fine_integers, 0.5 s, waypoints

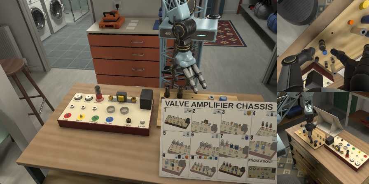R 503 76 126, 3 5 -100, 58 82 6, 51, tips 0 -38 176, 30 124 157, 0 36 178, -30 124 157. Base. Camera 1363 160 708, -74 -29 -61, -33 94 -5
50312,7626,12586,9458,29786,896,5093,0,-3830,17561,3034,12441,15695,0,3594,17790,-3034,12433,15735,0,0,0

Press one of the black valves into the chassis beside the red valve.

50486,7532,10722,9465,29807,785,3985,0,-3177,17561,3034,12467,15672,0,2940,17790,-3034,12351,15741,-11,0,0
